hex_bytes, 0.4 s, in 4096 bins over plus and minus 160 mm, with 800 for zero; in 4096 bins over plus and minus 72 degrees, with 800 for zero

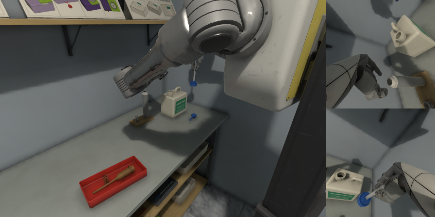R 221 285 1212, -4 100 5, -47 -7 88, 3, tips 16 38 134, 26 58 136, 6 57 136, -11 46 60. L -117 380 1110, -49 85 17, -31 0 -95, 24, tips 14 -22 134, 16 -79 136, 7 -47 80, -11 -43 71. Base. Camera 629, 0 44 90, 100 0 0

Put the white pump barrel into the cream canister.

800800800800800800FFF8007F48008008008008008008008008008007F9819808800800800C2C800800800800800800800800800800800800800800800
